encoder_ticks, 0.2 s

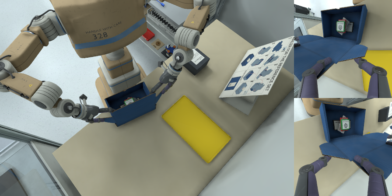R joints 111 42 -101 90 -61 27 65, 476 -195 1026, 13 50 -85, 10 85 52, 60, tips 0 -39 146, 0 38 147. L joints 109 24 -99 86 -57 21 79, 478 67 1026, 12 -51 -85, -9 85 -52, 59, tips 0 38 146, 0 -38 147. Torso joints 489. Base. Camera 774 -130 1860, -33 15 -93, 45 89 -1
3308,2523,894,3070,1354,2355,2792,60,0,-39,146,0,38,147,3284,2318,923,3026,1404,2290,2944,59,0,38,146,0,-38,147,489,0,0,2048

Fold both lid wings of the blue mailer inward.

3225,2625,974,3156,1428,2315,3008,60,0,-39,146,0,39,147,3201,2421,999,3144,1471,2198,3164,61,0,39,146,0,-38,147,489,0,0,2048
